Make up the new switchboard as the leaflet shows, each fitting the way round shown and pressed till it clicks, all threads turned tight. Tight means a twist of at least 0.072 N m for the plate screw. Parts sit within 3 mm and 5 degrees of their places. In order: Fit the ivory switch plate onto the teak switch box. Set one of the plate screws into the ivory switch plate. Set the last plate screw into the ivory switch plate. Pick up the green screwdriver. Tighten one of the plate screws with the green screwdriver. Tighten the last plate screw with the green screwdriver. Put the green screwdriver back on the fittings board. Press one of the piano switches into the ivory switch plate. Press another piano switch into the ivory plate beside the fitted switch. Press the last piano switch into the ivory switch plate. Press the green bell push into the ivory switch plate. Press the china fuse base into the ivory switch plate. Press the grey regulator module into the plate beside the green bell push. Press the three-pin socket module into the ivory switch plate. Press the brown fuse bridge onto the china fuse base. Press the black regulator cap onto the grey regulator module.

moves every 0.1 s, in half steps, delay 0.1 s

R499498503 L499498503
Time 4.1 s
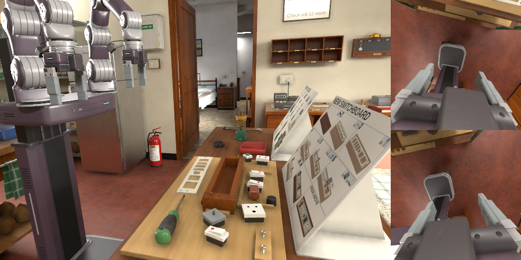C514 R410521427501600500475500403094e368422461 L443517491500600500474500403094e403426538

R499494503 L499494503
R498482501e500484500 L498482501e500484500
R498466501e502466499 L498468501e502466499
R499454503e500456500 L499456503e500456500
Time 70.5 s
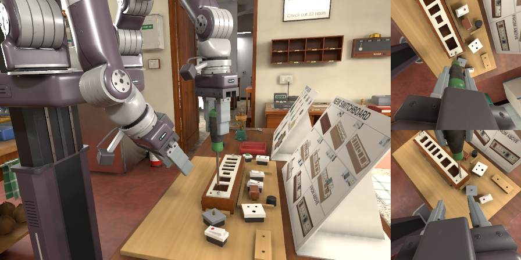C514 R490553377546579541567500426051e444443369 L510539390502600501575499434030e478437433

L499496503500476500500
hold
hold
L497504502
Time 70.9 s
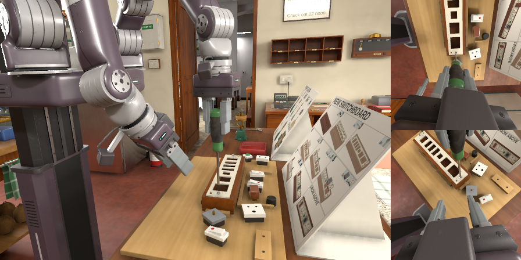C514 R490553377546579542567500426051e444443369 L510539390501600501587500450030e478437433

L497510502
L497512502
L497510502499506498500
L497506502498548501500
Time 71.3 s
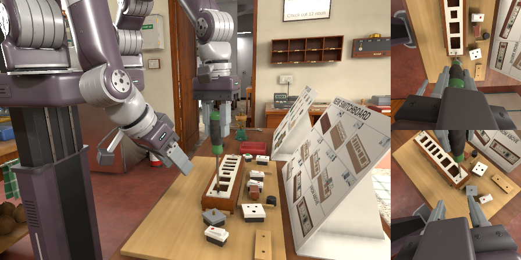C514 R490553377546579541567500426051e444443369 L510541390502600501586499450030e478438432

L499504503498594501500
L499504503498614501500
L498504501498618501500
L498504501500618500500
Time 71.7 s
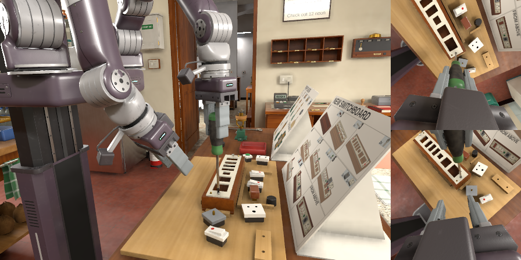C514 R490553377546579541567500426051e444443369 L510541390502600500546499411030e478438432

L497504502498620501500
L497504502498620501500
L497504502498618501500
L497504502499618503500
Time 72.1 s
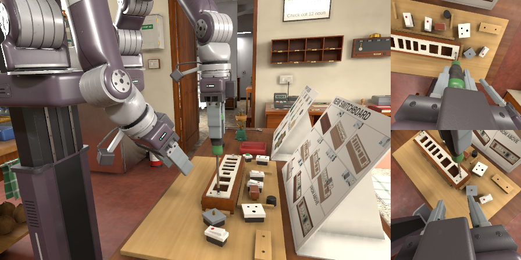C514 R490553377546579541567500426051e444443369 L510541390502600499460500408030e478437433

L496504500501620502500
L494504501501620502500
L495504503499618503500
L496504505499618503500
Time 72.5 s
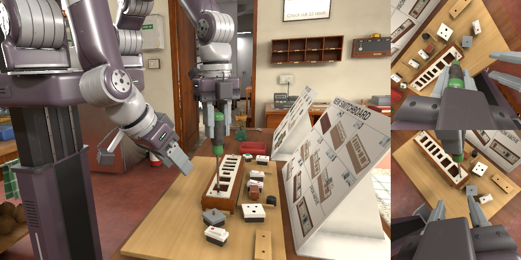C514 R490553377546579541567500426051e444443369 L510541390500600499401500484030e478438433

L496504505499620503500
L496504505501620502500
L496504505501618502500
L496504505501618502500
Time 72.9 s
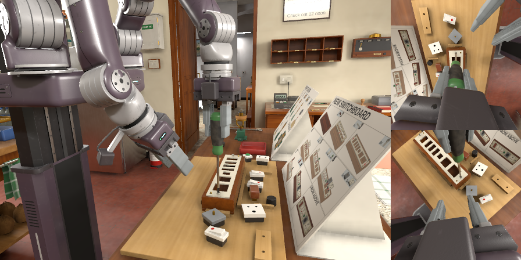C514 R490553377546579541567500426051e444443369 L510541390499600499425500567030e479438433

L496504505501620502500
L498504504501620502500
L498504505501618502500
L498504505501618502500
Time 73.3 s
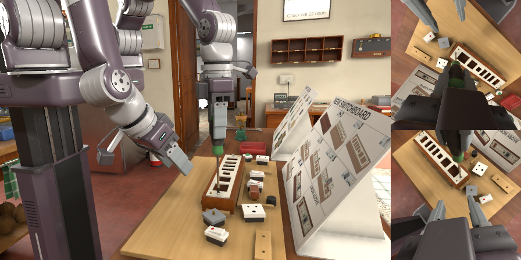C514 R490553377546579541567500426051e444443369 L510542390499600501505499600030e479439432

L498502505500610500500
L498494504502562499500
L498484504502502499500
L498484504500446500500
